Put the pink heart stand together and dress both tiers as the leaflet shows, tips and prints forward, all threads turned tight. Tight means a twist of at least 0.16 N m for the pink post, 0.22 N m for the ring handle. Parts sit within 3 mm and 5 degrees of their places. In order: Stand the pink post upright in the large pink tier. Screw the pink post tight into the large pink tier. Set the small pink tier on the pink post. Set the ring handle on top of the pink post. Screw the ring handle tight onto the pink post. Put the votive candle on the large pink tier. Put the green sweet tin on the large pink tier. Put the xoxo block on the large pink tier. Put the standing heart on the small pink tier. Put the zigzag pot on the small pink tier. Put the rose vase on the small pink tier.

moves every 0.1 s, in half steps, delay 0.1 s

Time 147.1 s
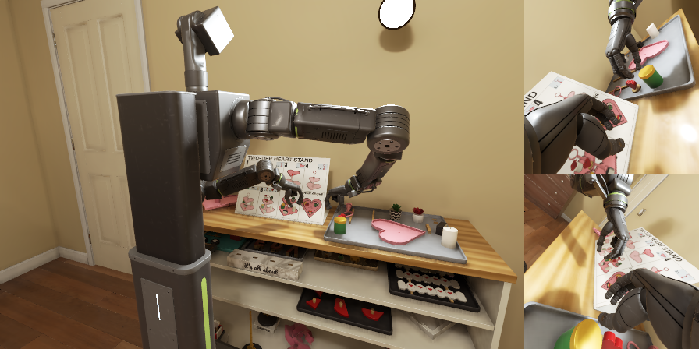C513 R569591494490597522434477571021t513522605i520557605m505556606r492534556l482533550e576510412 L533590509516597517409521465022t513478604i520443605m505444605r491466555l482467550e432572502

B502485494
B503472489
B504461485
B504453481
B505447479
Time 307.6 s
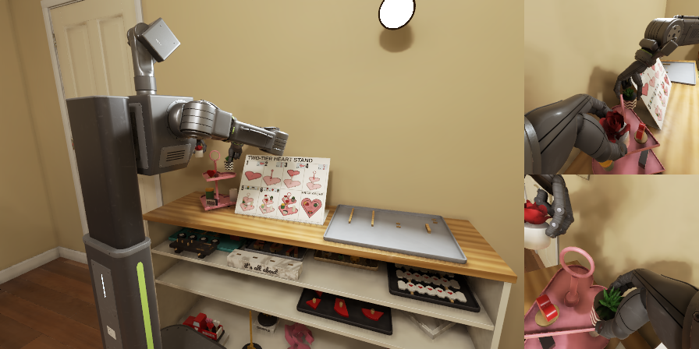C513 R456562586468595498497501600039t512512604i520564605m505563605r492536547l482535543e507526498 L418546590526587457414500448034t512485605i520439605m506438606r492464547l482465543e320518564

R489536531t502513498m500493498 L539596548
R493522516501500499500 L551592534
R497512506 L552580524
L545562514e549534516
L535546507
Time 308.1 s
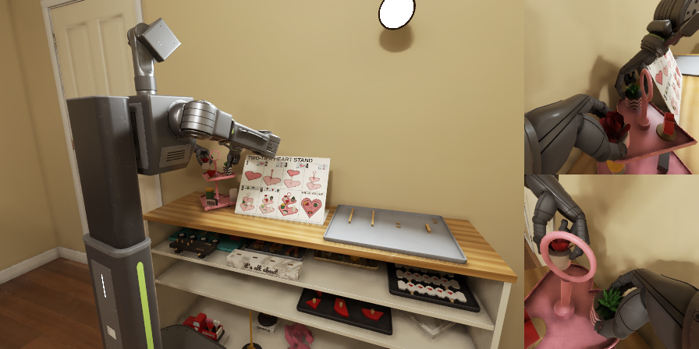C513 R454568591469595498498501600039t513511604i520564605m505563605r492536547l482535543e503528501 L425564599525587457414499448034t512485605i520439605m506438606r492464547l482465543e331528568

L523526503
hold
hold
hold
hold
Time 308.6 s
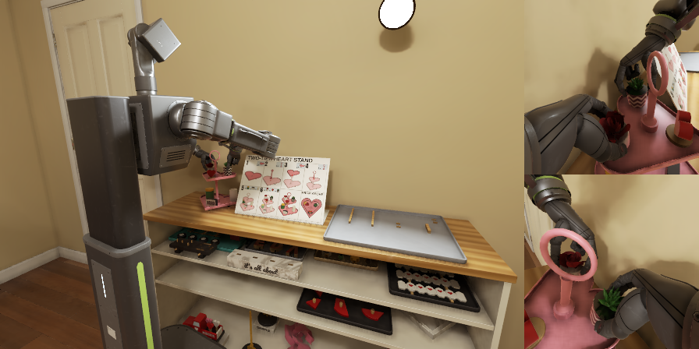C513 R454568591469595499498501600039t513511604i520564605m505563605r492536547l482535543e503528501 L429569600525587457415499448034t512485605i520439605m506438606r492464547l482465543e333530569

Lt502487498
hold
R504496496 L503498497
hold
L503498494
R501498496
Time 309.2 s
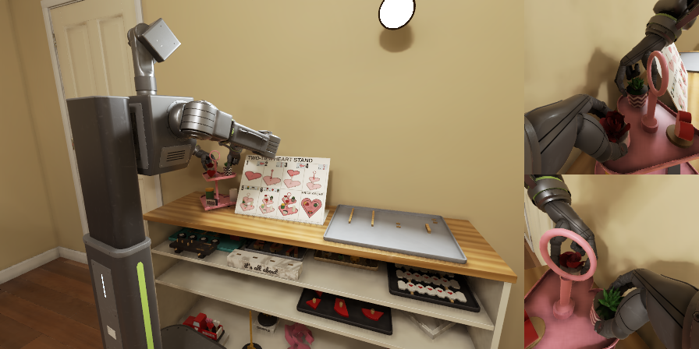C513 R454568591469595499498501600039t513511604i520564605m505563605r492536547l482535543e503528501 L429569600525587457415499448034t513485605i520439605m506438606r492464547l482465543e333530569

hold
L500498497
hold
R501502496 L500500497
R501508496 L500506497
R501512496t500506500i500497500m500497500 L500510497t500493499i500503499m500503499
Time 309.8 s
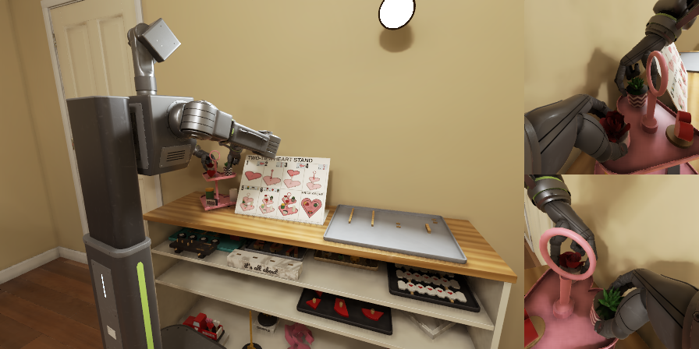C513 R454568591469595499498501600039t513511604i520564605m505563605r492536547l482535543e503529501 L429569600525587457415499448034t513485605i520439605m506438606r492464547l482465543e333530569

Rt499500500i500499500m500499500 Lt499500500i500501500m500501500
Rt500499500i500501500m500501500 Lt500501500i500499500m500499500
Rt500499500i500502500m500502500 Lt500502500i500498500m500498500
Rt501499500i500503500m500503500 Lt500502500i500497500m500497500
Rt500498500i500503500m500503500 Lt500503500i500497500m500497500
Rt500493500i500509500m500509500r500500502l500499502 Lt500507500i500492500m500492500r500501503l500500501
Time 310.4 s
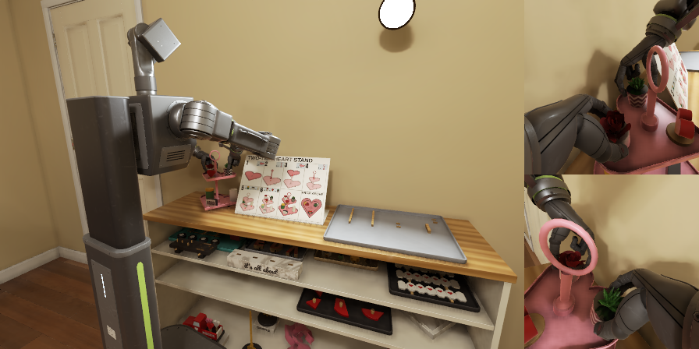C513 R454570591469595499498501600044t513509604i520566605m505566605r492536547l482535543e503529501 L429571600525587457415499448040t513488605i520436605m506436606r492464547l482465543e334530569

Rt500494500r500499503 L500498497i500492500m499492500l501502505
Rt500497500m500507500r500498506l501498505 Lt500504500i500494500r500502506
Rl500500503 Lr500500504l500501502
Rr500500503l500500503 Lr500500502l500500501
Rr500500502l500500501 Lr500500502l500500501
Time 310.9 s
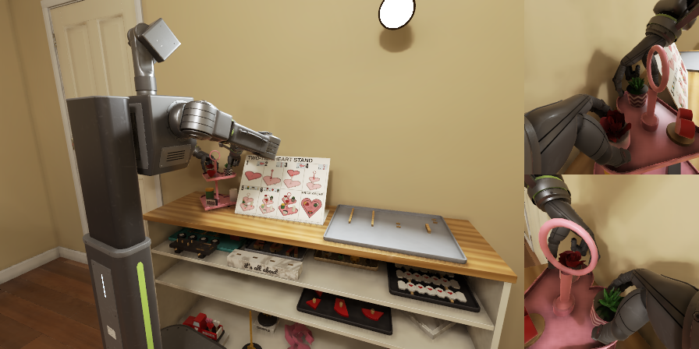C513 R454570591469595499498501600058t513504604i520575606m505575606r492534553l482534548e503529501 L429571600525587457415499448054t513494605i520428606m505427606r492466552l482467547e334530569

Rl500500501 Ll500500502
Rr500500502l500500501
Lr500500502
Rr500500501l501499501 Ll501500501
R501496499t500497500i499503500m500503500l501499501 L499498499t500503500i500496500m500497500
R506484500t500496500i499504500m500504500 L494494508t500506500i500494500m500494500
R511468500 L489490520i500494500
R517452500 L480484534
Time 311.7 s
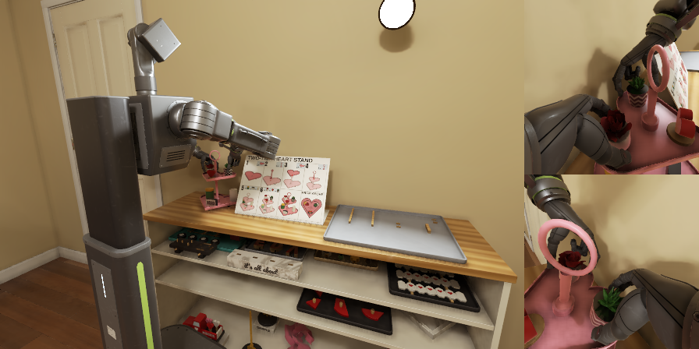C513 R455569591469595499498501600064t513501604i520578606m505578606r492534555l482533550e503528501 L428570601525587457415499448061t513497605i520424606m505424606r492466555l482467550e334530569

R520440497 L472476542
R523422492e518460499 L462466544
R526406480e527450493 L450458538
R526390455 L435454517
R524388425 L421452494
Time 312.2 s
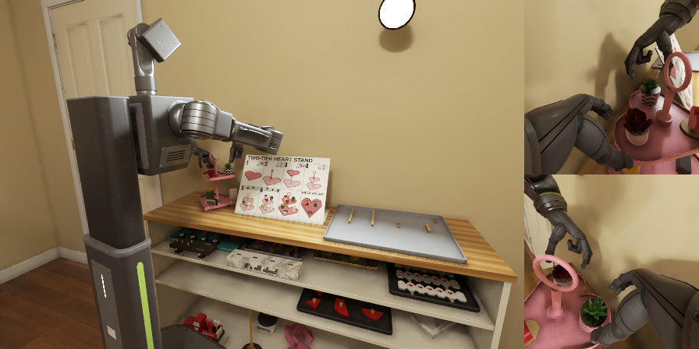C513 R459555590469595499498501600066t513500604i520579606m505579606r492534555l482533550e508521499 L421565609525587457415499448066t513500605i520421606m505422606r492466555l482467550e331527569

R523416393 L411456467
R523456367499500499500 L408460450
R526498359 L415468443
R526524361 L424474446
R522532386 L441482455
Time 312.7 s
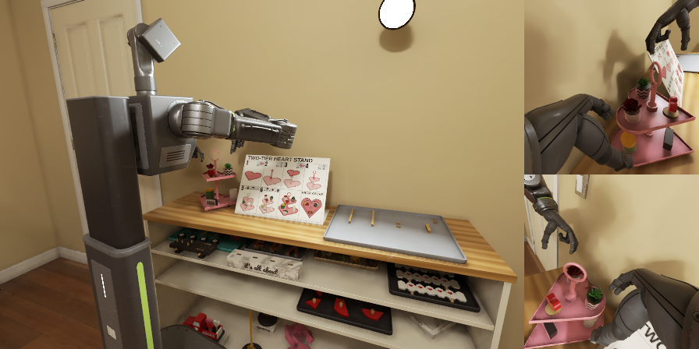C513 R464543569470595500498500600066t513500604i520579606m505579606r492534555l482533550e521518482 L404557603526587458415500448066t513500605i520421606m505422606r492466555l482467550e315517560

R517528412 L455486466
R510518448 L473492479
R506510472
hold
hold
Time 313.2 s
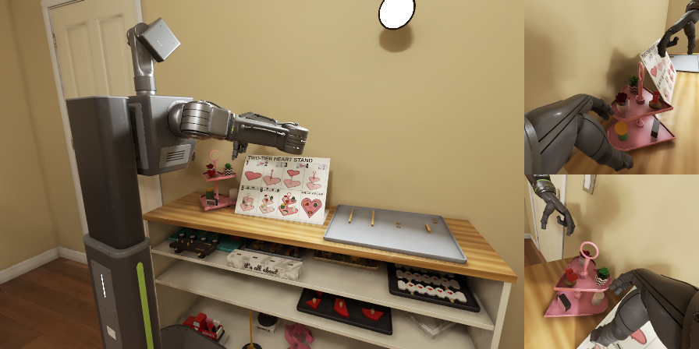C513 R466547555469595499498501600066t513500604i520579606m505579606r492534555l482533550e525520472 L397555598525587458415500448066t513500605i520421606m505422606r492466555l482467550e310512556

hold
hold
hold
hold
hold
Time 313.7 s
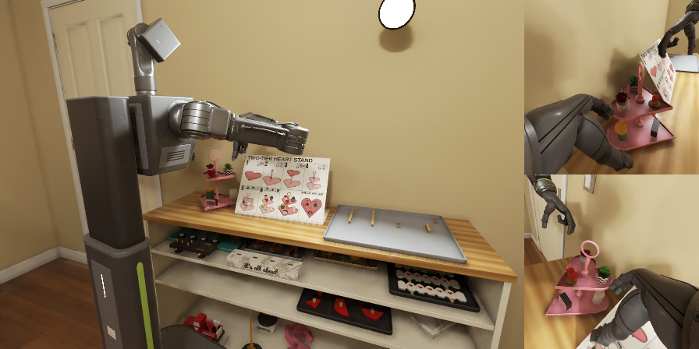C513 R466548555469595498498501600066t513500604i520579606m505579606r492534555l482533550e525520472 L397555598525587458415500448066t513500605i520421606m505422606r492466555l482467550e310512556

hold
hold
hold
hold
hold
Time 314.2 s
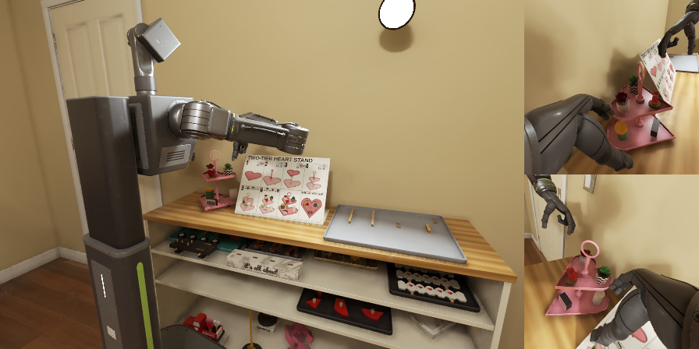C513 R466548555469595498498501600066t513500604i520579606m505579606r492534555l482533550e525520472 L397555598525587457415499448066t513500605i520421606m505422606r492466555l482467550e310512556

done
